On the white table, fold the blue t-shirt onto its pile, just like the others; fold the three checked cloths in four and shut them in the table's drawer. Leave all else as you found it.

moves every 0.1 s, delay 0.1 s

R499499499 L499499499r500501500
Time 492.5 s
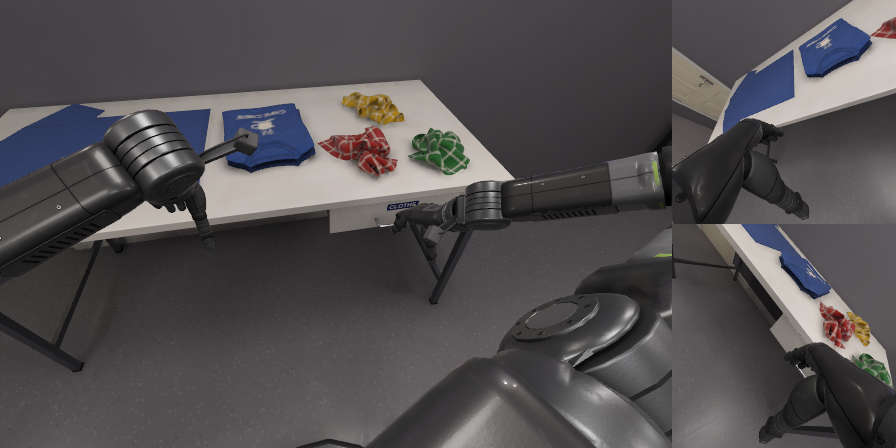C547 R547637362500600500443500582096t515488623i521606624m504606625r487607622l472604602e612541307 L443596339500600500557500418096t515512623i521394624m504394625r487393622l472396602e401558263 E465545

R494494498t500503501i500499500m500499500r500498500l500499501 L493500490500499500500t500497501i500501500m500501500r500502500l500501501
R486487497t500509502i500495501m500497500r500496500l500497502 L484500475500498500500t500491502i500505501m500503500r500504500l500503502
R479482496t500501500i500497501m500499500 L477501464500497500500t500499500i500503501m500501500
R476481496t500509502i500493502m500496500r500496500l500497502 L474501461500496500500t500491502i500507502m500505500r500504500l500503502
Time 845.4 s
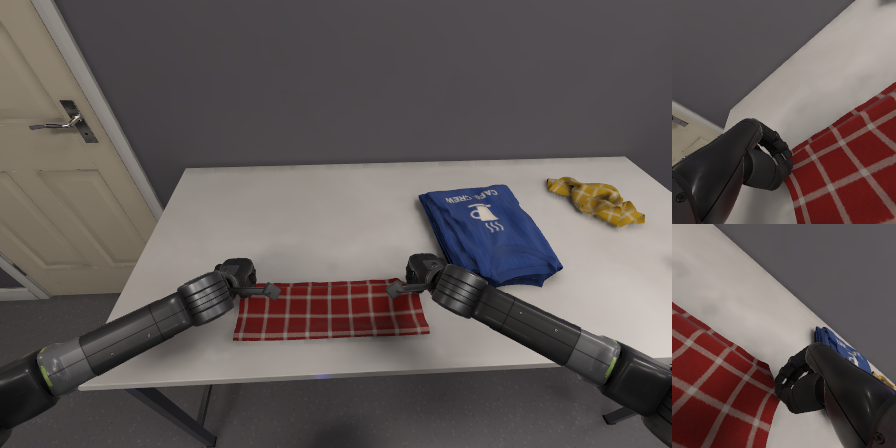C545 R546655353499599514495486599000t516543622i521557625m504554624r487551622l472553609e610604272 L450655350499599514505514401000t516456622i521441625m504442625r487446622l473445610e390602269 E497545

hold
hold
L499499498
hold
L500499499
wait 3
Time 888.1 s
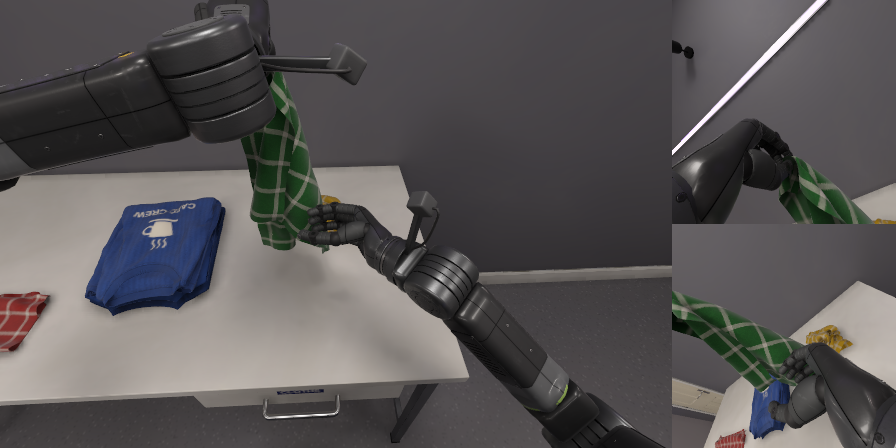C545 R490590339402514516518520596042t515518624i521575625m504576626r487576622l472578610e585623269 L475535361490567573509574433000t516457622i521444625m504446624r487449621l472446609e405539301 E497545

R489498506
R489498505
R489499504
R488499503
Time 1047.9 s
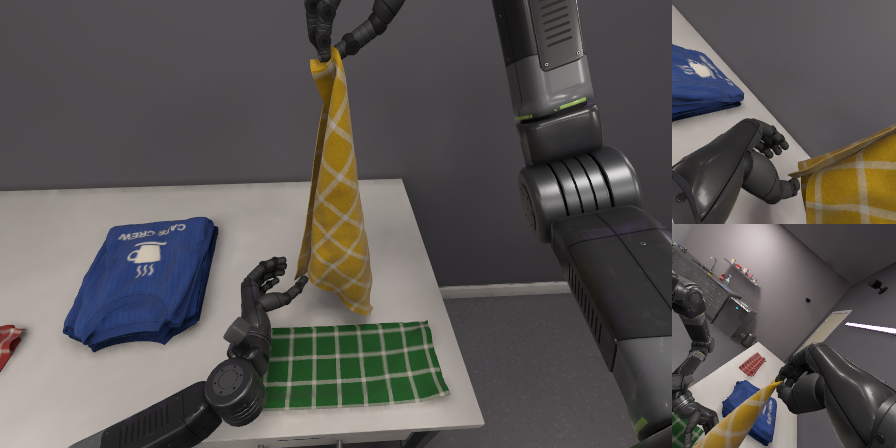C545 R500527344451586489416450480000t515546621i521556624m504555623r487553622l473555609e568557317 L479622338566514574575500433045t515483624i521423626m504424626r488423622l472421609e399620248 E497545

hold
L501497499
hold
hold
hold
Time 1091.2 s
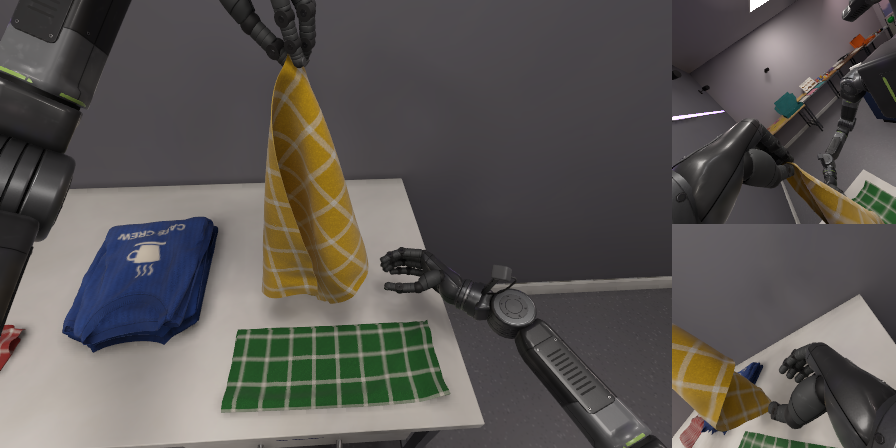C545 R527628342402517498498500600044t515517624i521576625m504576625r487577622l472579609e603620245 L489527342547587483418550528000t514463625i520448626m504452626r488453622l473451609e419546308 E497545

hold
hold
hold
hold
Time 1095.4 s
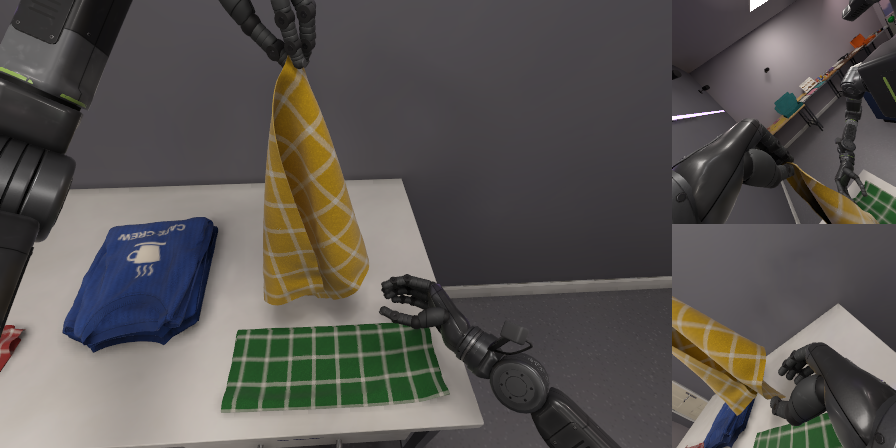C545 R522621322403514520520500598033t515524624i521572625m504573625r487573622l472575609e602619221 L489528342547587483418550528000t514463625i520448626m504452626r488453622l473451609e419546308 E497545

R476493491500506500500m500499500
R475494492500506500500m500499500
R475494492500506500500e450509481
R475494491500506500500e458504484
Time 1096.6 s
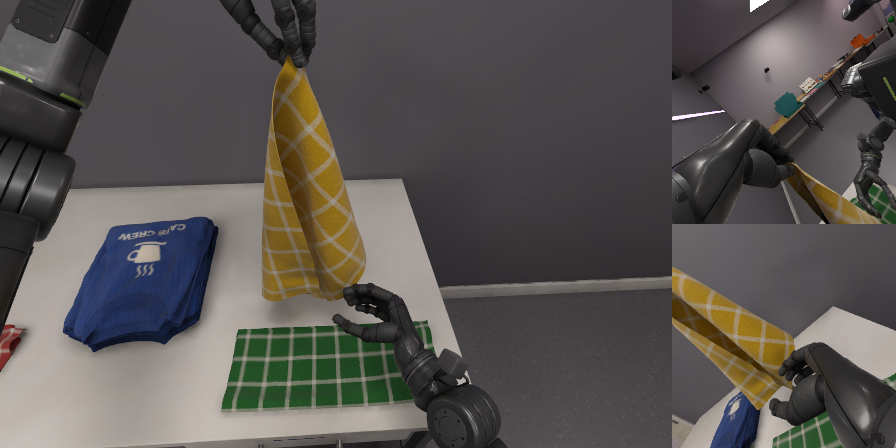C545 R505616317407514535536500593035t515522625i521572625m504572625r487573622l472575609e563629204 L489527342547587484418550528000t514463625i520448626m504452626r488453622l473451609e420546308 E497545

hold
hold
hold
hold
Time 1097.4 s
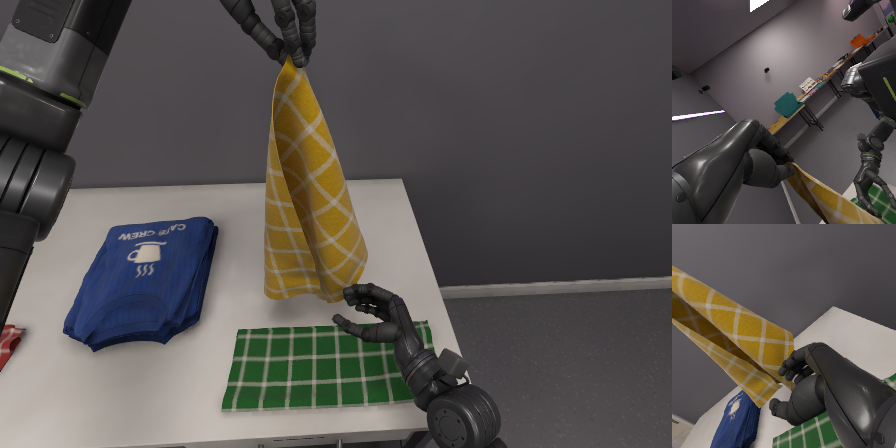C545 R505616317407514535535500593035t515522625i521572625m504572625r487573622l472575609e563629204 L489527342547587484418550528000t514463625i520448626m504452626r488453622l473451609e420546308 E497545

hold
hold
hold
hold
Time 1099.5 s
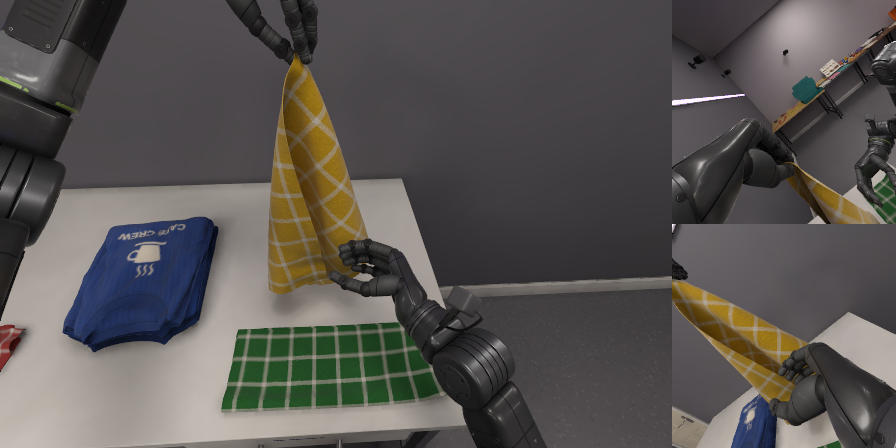C545 R503596325405511530531500595035t515522625i521572625m504572625r487573622l472575609e572634227 L490529351549587494414550510000t514463625i520449626m504452626r488453622l473451609e417547307 E497545

R498481507e497502522 L500501506500495500500
R498481507501499500500e503500525 L501500505500495500500
R499481507501499500500e509498528 L501501505500496500500
R499481507e506497527 L501500505501496500500
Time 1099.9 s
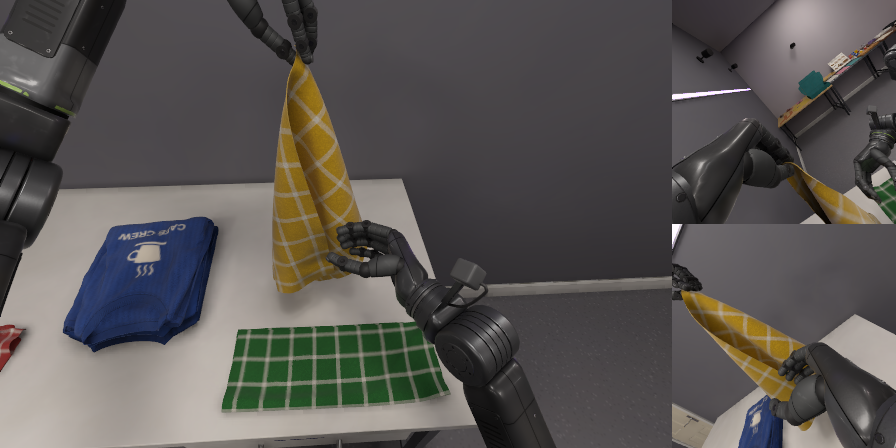C545 R502589328405510529529500596035t515522625i521572625m504572625r487573622l472575609e572634236 L490530354550587497413550504000t514463625i520449626m504452626r488453622l473451609e416547307 E497545

R499482507500499501500e500498525 L501501505501496500500
R498482507500498500500e497498525 L501501504500496500500
R498482507e496498524 L500501504500496500500
R498480507501499500500e496496524 L500500504500496500500
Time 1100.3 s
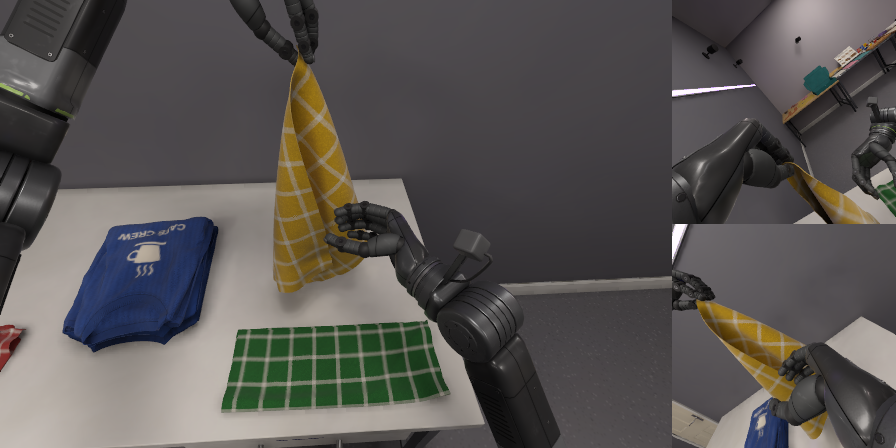C545 R501582331404510527527500596035t515522625i521572625m504572625r487573622l472575609e573633246 L490531357550587500413550499000t514463625i520449626m504452626r488453622l473451609e415548307 E497545

R498481507500499501500e496496524 L500501504500496500500
R499481507500499501500 L501501504500496500500
R499482507 L501501504500496500500
R498481506501499500500 L501500504500496500500
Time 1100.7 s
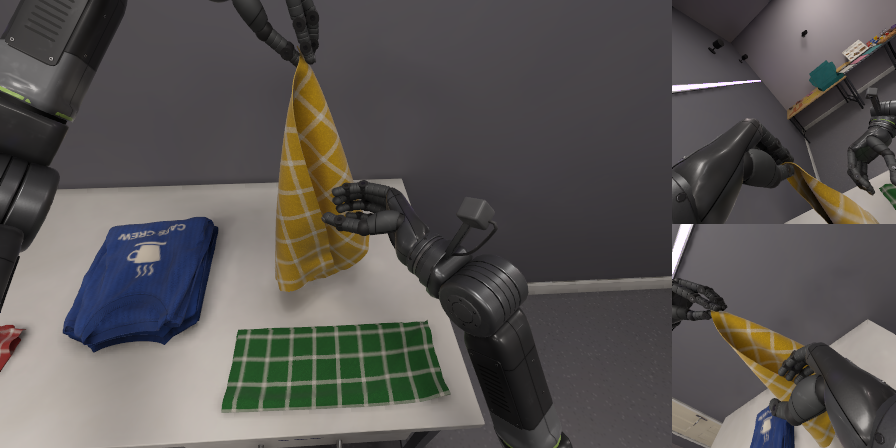C545 R501575334404509526526500597035t515522625i521572625m504572625r487573622l472575609e571632256 L490532359550587503413550494000t514463625i520449626m504452626r488453622l473451609e415548306 E497545

R498482506501498500500 L501500504501496500500
R499488504500499500500
L500499499500499500500
hold
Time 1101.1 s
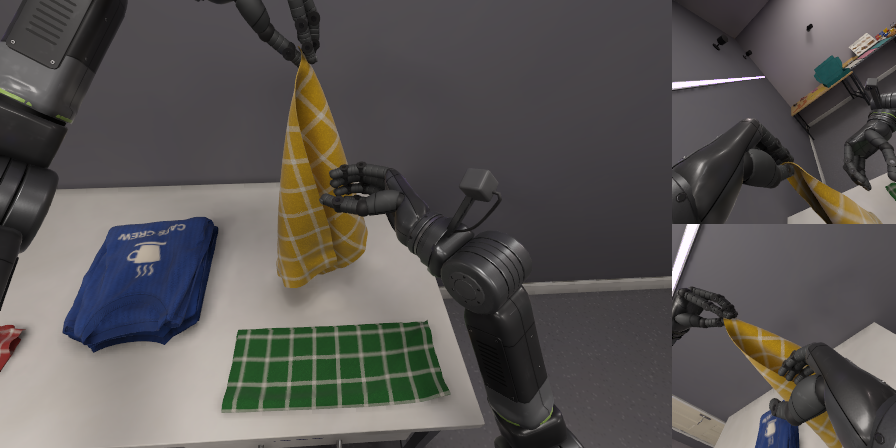C545 R500569337403509524524500597035t515522625i521572625m504572625r487573622l472575609e570629264 L491533361550587505414550491000t514463625i520449626m504452626r488453622l473451609e414548306 E497545

hold
hold
hold
L501499500
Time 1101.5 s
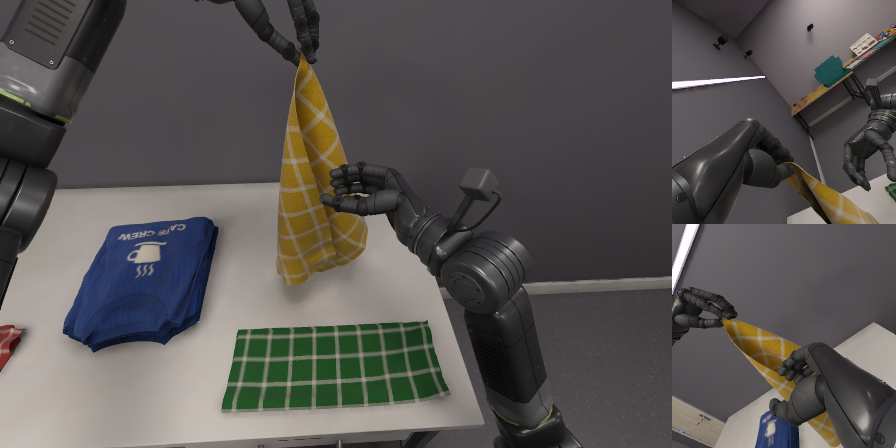C545 R500569337403509524524500597035t515522625i521572625m504572625r487573622l472575609e570629265 L490532361550587505414550491000t514463625i520449626m504452626r488453622l473451609e414549306 E497545

hold
L501499499
hold
hold
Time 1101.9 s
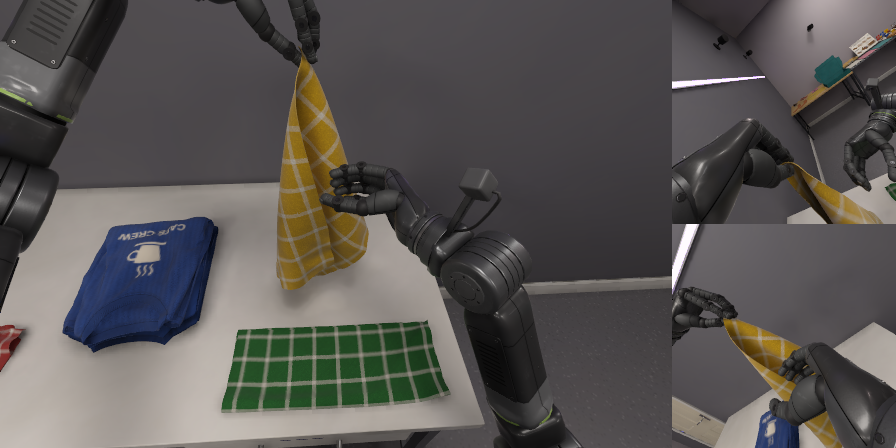C545 R500569337403509524524500597035t515522625i521572625m504572625r487573622l472575609e570629264 L491533361550587505414550491000t514463625i520449626m504452626r488453622l473451609e414548306 E497545

hold
hold
hold
hold
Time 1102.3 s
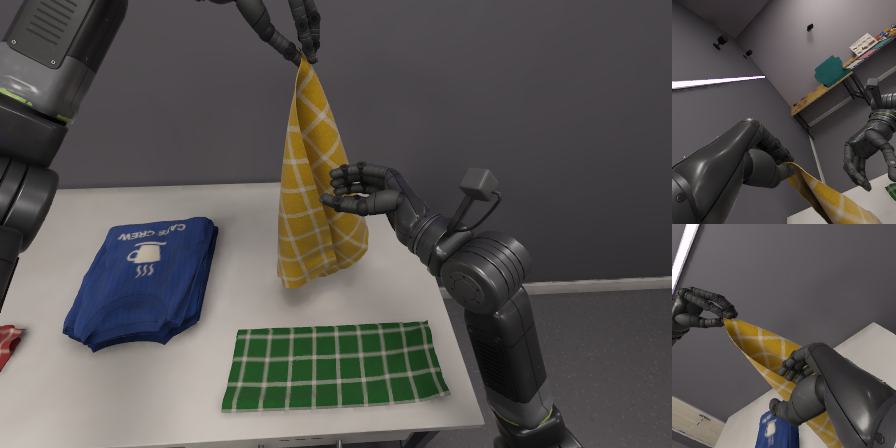C545 R500569337403509524524500597035t515522625i521572625m504572625r487573622l472575609e570629264 L491533361550587505414550491000t514463625i520449626m504452626r488453622l473451609e414549306 E497545

hold
hold
hold
hold
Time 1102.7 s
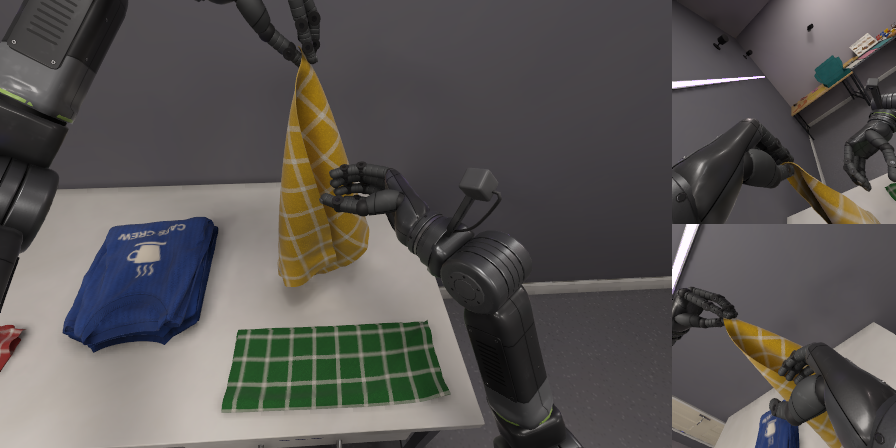C545 R500569337403509524524500597035t515522625i521572625m504572625r487573622l472575609e570629264 L491533361550587505414550491000t514463625i520449626m504452626r488453622l473451609e414549306 E497545

hold
hold
hold
hold
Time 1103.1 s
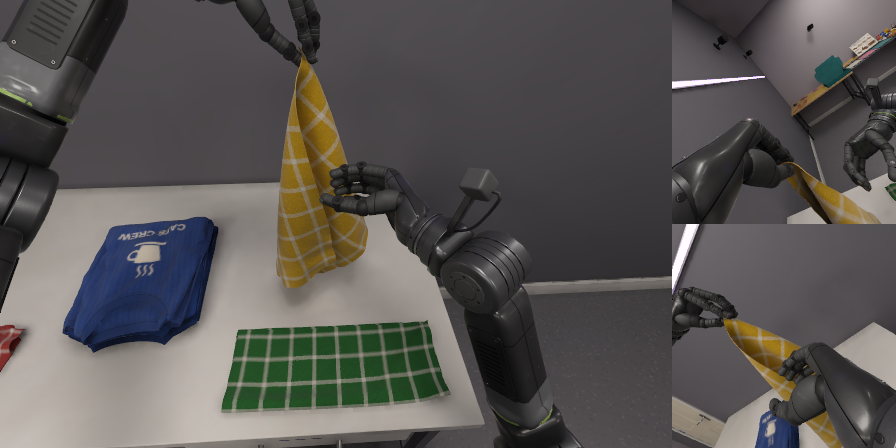C545 R500569337403509524524500597035t515522625i521572625m504572625r487573622l472575609e570629264 L491533361550587505414550491000t514463625i520449626m504452626r488453622l473451609e414549306 E497545

hold
hold
hold
hold
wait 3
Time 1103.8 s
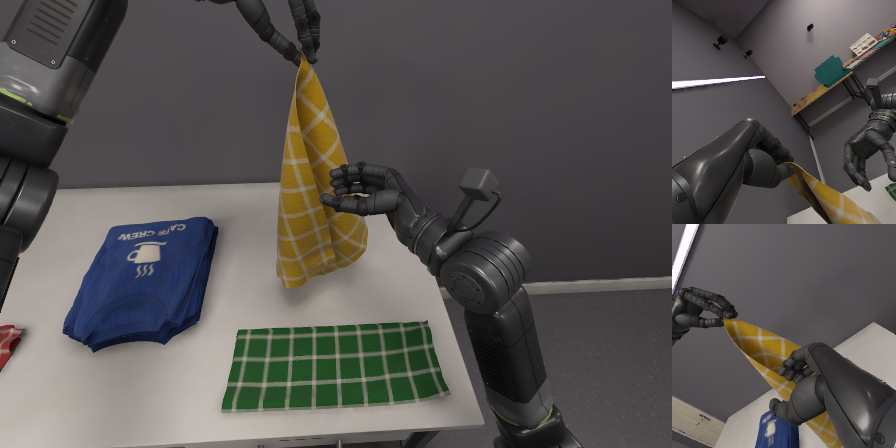C545 R500569337403509524524500597035t515522625i521572625m504572625r487573622l472575609e570629264 L491533361550587505414550491000t514463625i520449626m504452626r488453622l473451609e414549306 E497545

hold
hold
hold
R498497503500501500500e499499504
R496496507500503500500e497497509
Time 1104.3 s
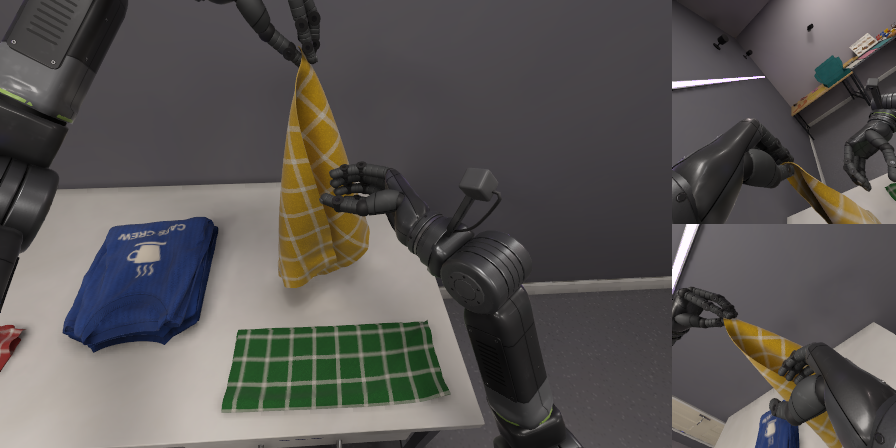C545 R500569337403509524525500597035t515522625i521572625m504572625r487573622l472575609e570629264 L491533361550587505414550491000t514463625i520449626m504452626r488453622l473451609e414549306 E497545

R495495509500504500500e496496511
R494495509500504500500e496496511
R494495508500504500500e495496511
R493495508500504500500e495496511
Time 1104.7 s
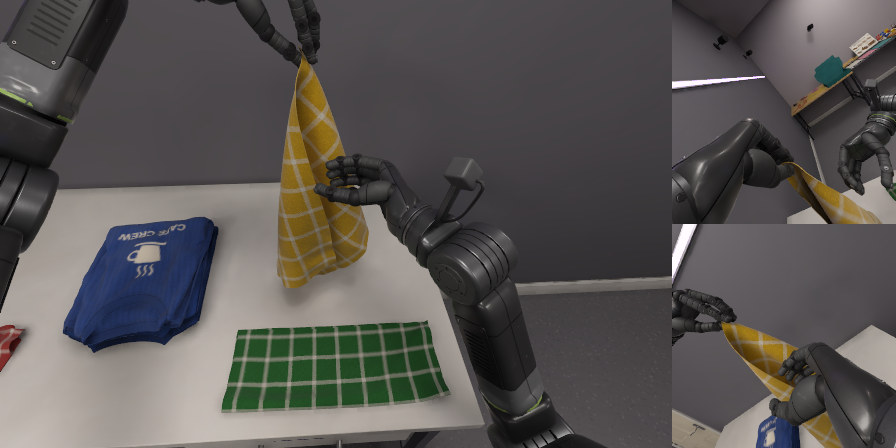C545 R498568341405509529529500596035t515522625i521572625m504572625r487573622l472575609e568628268 L491533361550587505414550491000t514463625i520449626m504452626r488453622l473451609e414549306 E497545

R492496507e496496511
R490496505e498495511
R489498504e499496510
R489498503r500499500l500499500e499495509
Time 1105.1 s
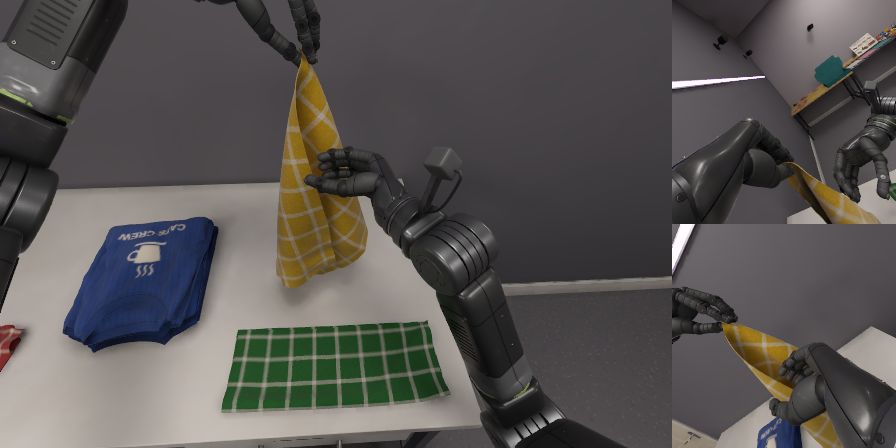C545 R494567344406509532532500595035t515522625i521572625m504572625r487573622l472575609e567626273 L491533361550587505414550491000t514463625i520449626m504452626r488453622l473451609e414549306 E497545

R488499502e499496508
R488498501t500501500i500499500m500499500r500499500l500498500e498496508
R488499501t500505499r500499500e498496508
R488499501t500502500m500498500r500499500e498496508
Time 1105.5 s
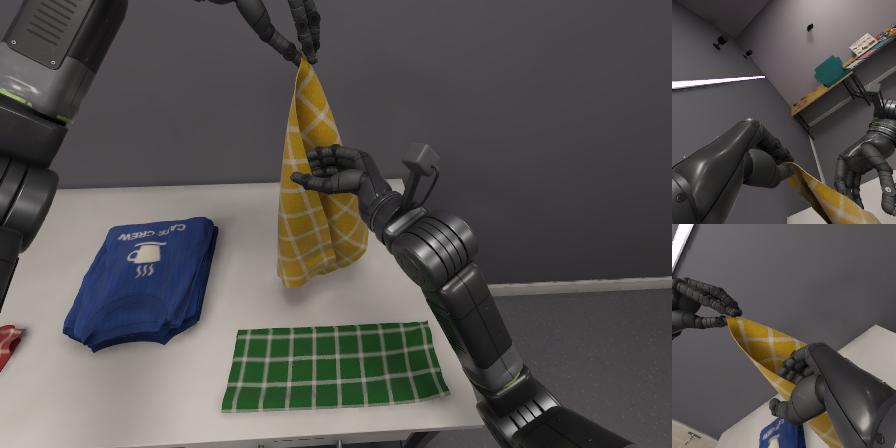C545 R489567345406509532532500595035t515522625i521571625m504572625r487572622l472574609e566624276 L491533361550587505414550491000t514463625i520449626m504452626r488453622l473451609e414549306 E497545

R488499500t500503499i500499500m500499500r500495500l500495500e498496507
R487500500t501507499i500497500m500498500r500495500e497496507
R488500501t500501500i500501500m499500500r500498500l500498500e497496508
R488500500t500504500i500498500m500498500r500498500l500498500e497496507
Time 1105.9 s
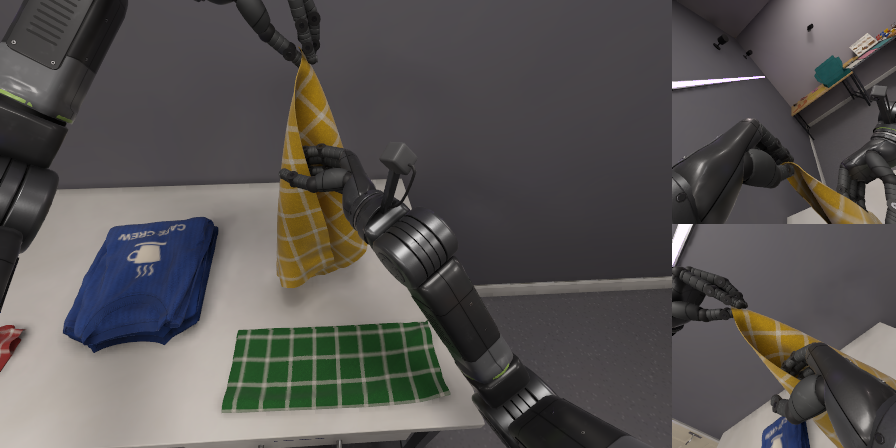C545 R484567346406509532532500595026t516528623i521569625m504570625r487567622l472569609e565623279 L491533361550587505414550491000t514463625i520449626m504452626r488453622l473451609e414549306 E497545

R493499499t499496501i500500501m500499500r500503500l500503500e498497505
Ri500499500e499499502
hold
R501499499
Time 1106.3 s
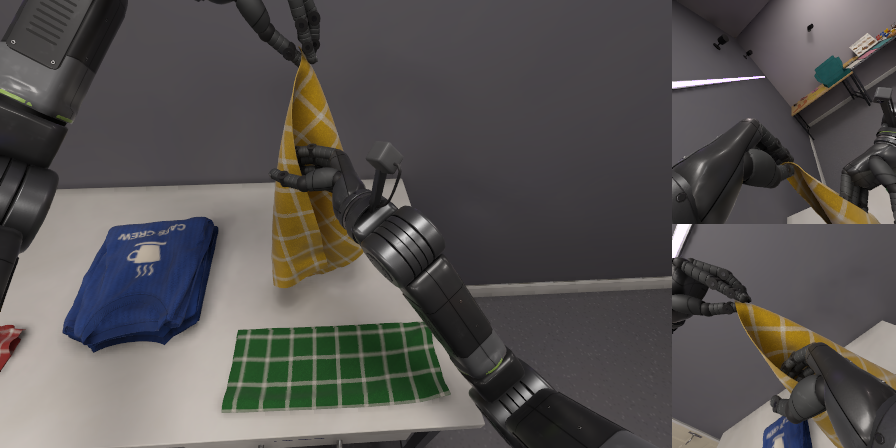C545 R481567346406509532532500595029t515525624i521569625m504569625r487570622l472572610e564622281 L491533361550587505414550491000t514463625i520449626m504452626r488453622l473451609e414548306 E497545

Rt500499500
hold
hold
hold
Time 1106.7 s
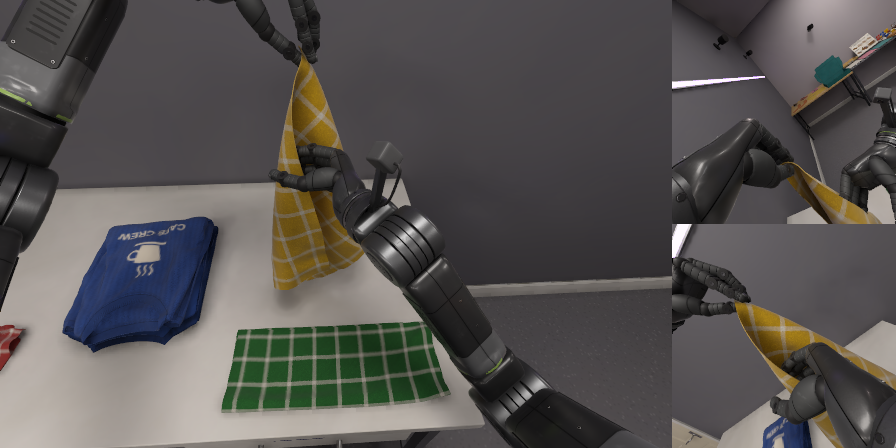C545 R481567346406509532532500595030t515524624i521569625m504569625r487570622l472572609e564622281 L491532361550587505414550491000t514463625i520449626m504452626r488453622l473451609e414548306 E497545

hold
hold
hold
hold
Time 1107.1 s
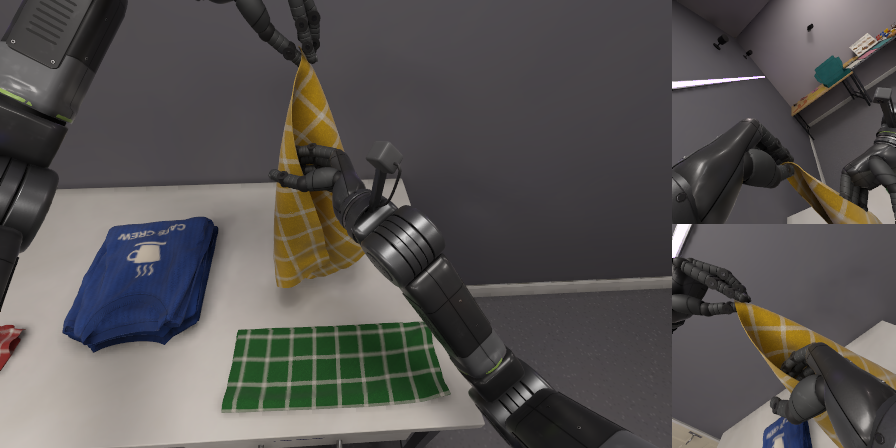C545 R481567346406509532532500595030t515524624i521569625m504569625r487570622l472572609e564622281 L491532361550587505414550491000t514463625i520449626m504452626r488453622l473451609e414548306 E497545

hold
hold
hold
hold
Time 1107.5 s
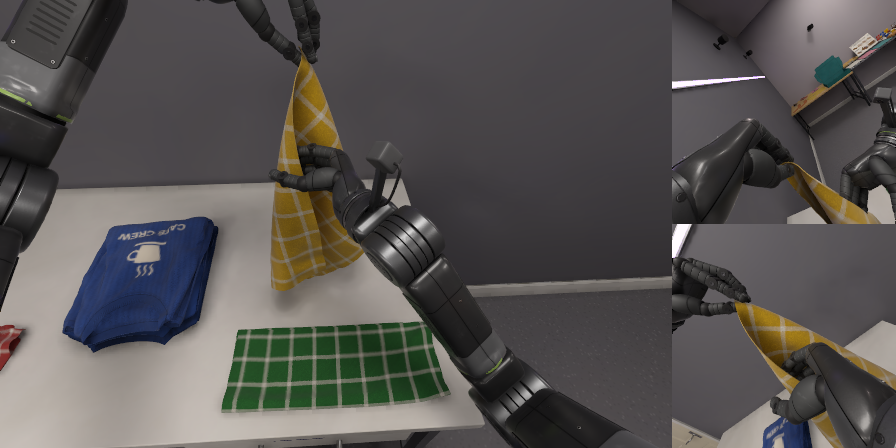C545 R481567346406509532532500595030t515524624i521569625m504569625r487570622l472572609e564622281 L491532361550587505414550491000t514463625i520449626m504452626r488453622l473451609e414548306 E497545

hold
hold
hold
hold
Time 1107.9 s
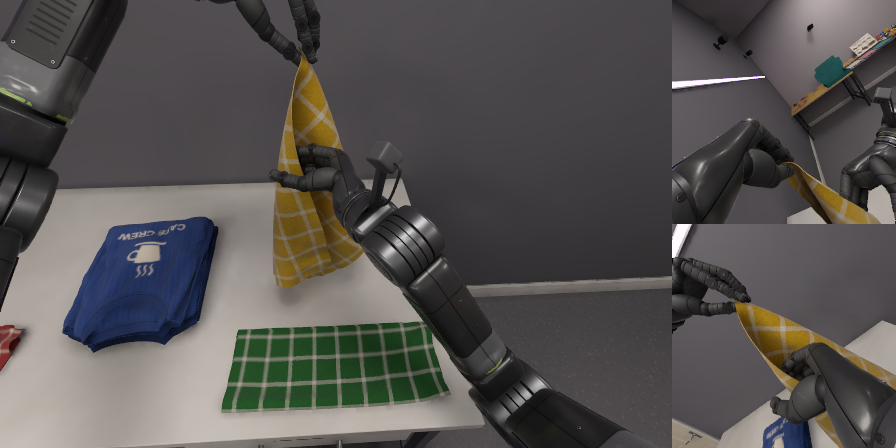C545 R481567346406509532532500595030t515524624i521569625m504569625r487570622l472572609e564622281 L491532361550587505414550491000t514463625i520449626m504452626r488453622l473451609e414548306 E497545

hold
hold
hold
hold
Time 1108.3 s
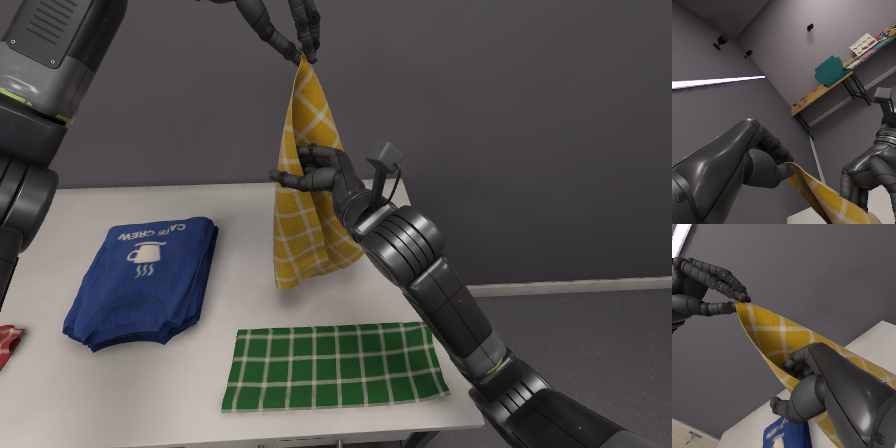C545 R481567346406509532532500595030t515524624i521569625m504569625r487570622l472572609e564622281 L491532361550587505414550491000t514463625i520449626m504452626r488453622l473451609e414548306 E497545

hold
hold
hold
hold
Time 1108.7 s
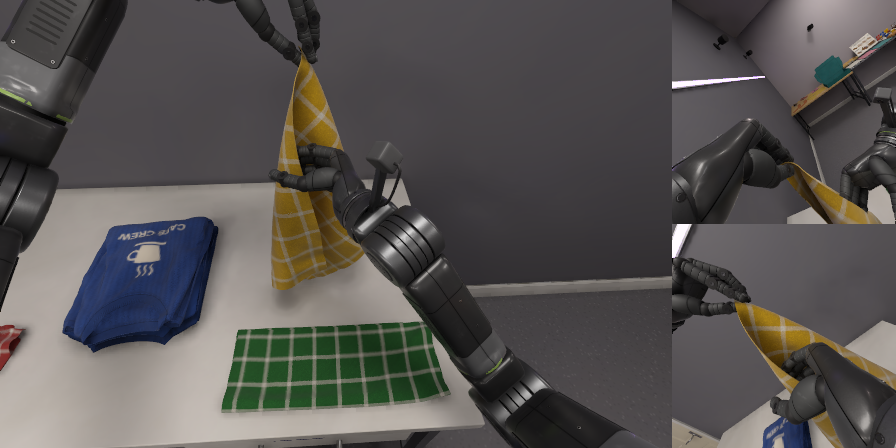C545 R481567346406509532532500595030t515524624i521569625m504569625r487570622l472572609e564622281 L491532361550587505414550491000t514463625i520449626m504452626r488453622l473451609e414548306 E497545

hold
hold
hold
hold
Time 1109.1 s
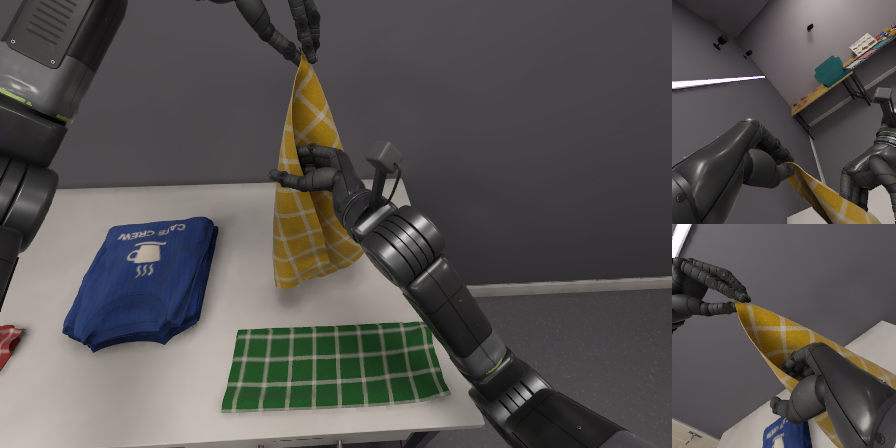C545 R481567346406509532532500595030t515524624i521569625m504569625r487570622l472572609e564622281 L491532361550587505414550491000t514463625i520449626m504452626r488453622l473451609e414548306 E497545

hold
hold
hold
hold
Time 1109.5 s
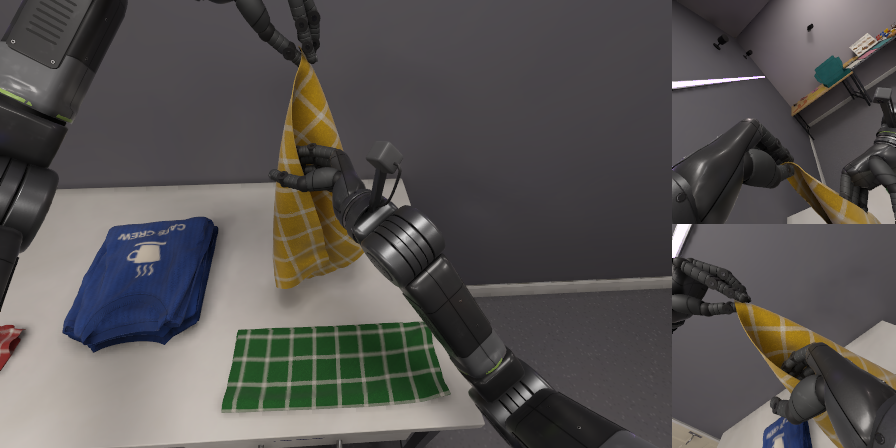C545 R481567346406509532532500595030t515524624i521569625m504569625r487570622l472572609e564622281 L491532361550587505414550491000t514463625i520449626m504452626r488453622l473451609e414548306 E497545

hold
hold
hold
hold
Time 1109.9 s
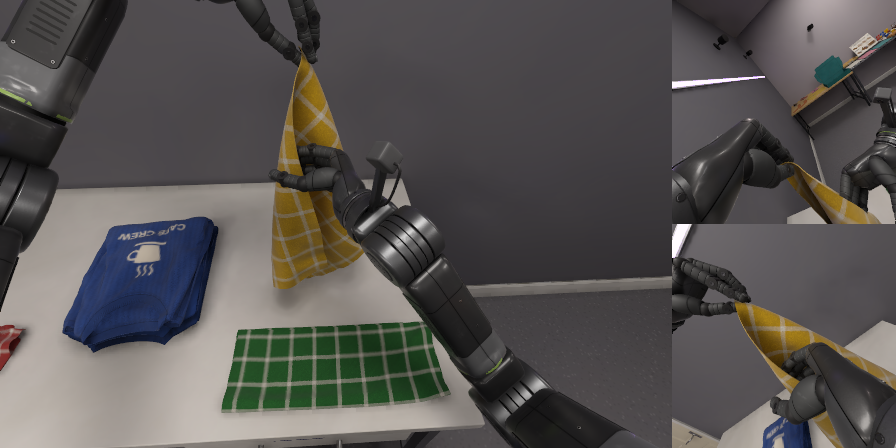C545 R481567346406509532532500595030t515524624i521569625m504569625r487570622l472572609e564622281 L491532361550587505414550491000t514463625i520449626m504452626r488453622l473451609e414548306 E497545

hold
hold
hold
hold
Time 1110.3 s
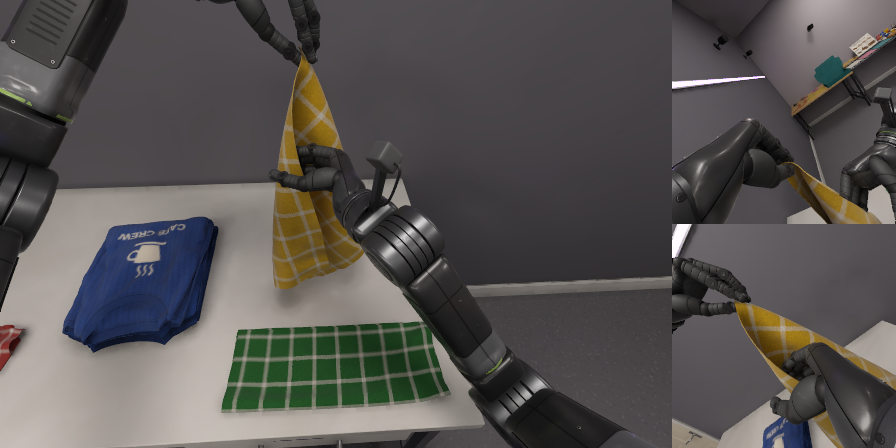C545 R481567346406509532532500595030t515524624i521569625m504569625r487570622l472572609e564622281 L491532361550587505414550491000t514463625i520449626m504452626r488453622l473451609e414548306 E497545

hold
hold
hold
hold
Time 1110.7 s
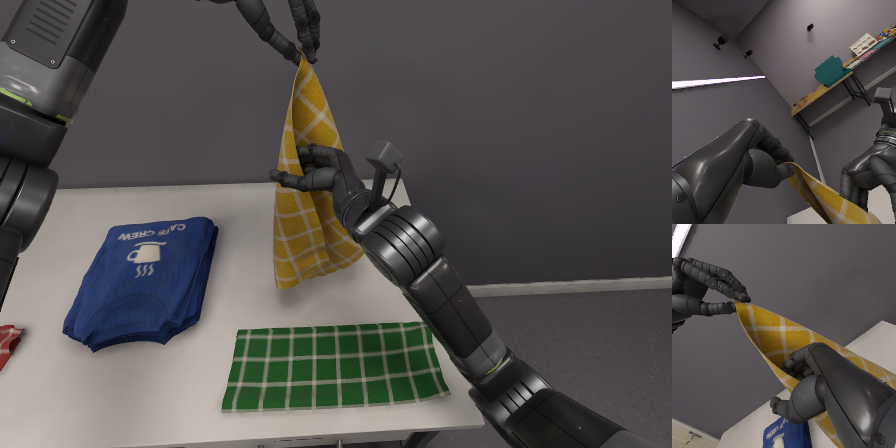C545 R481567346406509532532500595030t515524624i521569625m504569625r487570622l472572609e564622281 L491532361550587505414550491000t514463625i520449626m504452626r488453622l473451609e414548306 E497545

hold
R502505497t500501500r500499500l501499500e512498500
R503511496500499500500i500499500m500499500r500498500e522497499
R504515495500498500500t501505499r500494500l500494500e522499495
R503516495500498500500t500501500m500499500r500499500l500499500e515503491
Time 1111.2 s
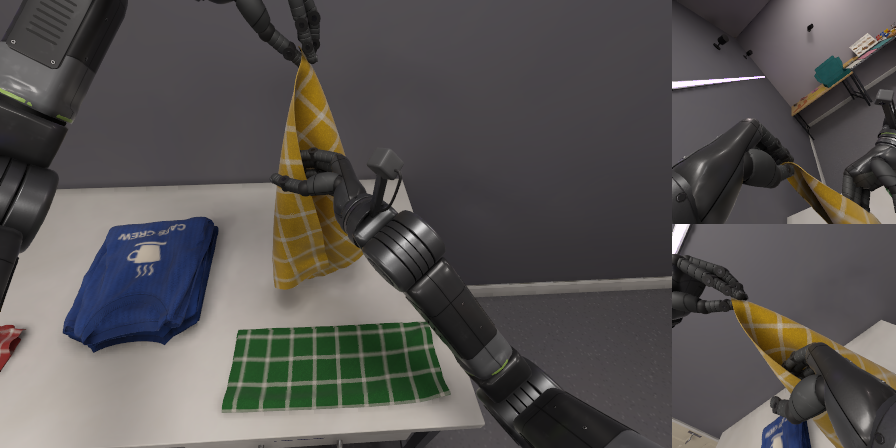C545 R482569346406509532532500595029t515525624i521569625m504569625r487569622l473571609e568621281 L491533361550587505414550491000t514463625i520449626m504452626r488453622l473451609e415549306 E497545

R503516495500498500500t500503500r500496500l500496500e511505489
R502515495500498499500t500506499i500497500m500498500
R502515495500498499500t500501500i499500500m500499500r500499500l500499500
R502514495500498499500t500505499i500497500m500498500r500498500l500497500
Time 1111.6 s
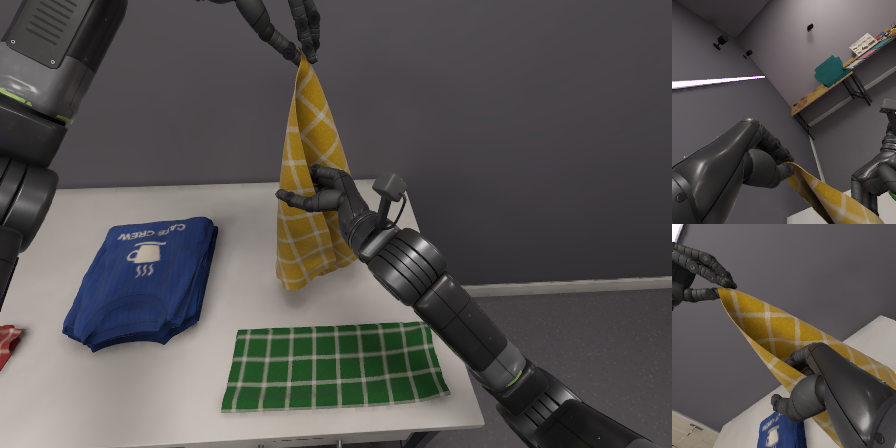C545 R483576344405510529529500596023t515529624i521567625m504567625r487565622l472567610e573623277 L491532361550587505414550491000t514463625i520449626m504452626r488453622l473451609e414548306 E497545

R503515496500498500500t500497500i500499500m500499500r500503500l500502500
R504515496500498500500r500502500
R504516497500497499500t500496501
R504515497500497499500r500499500l500499500
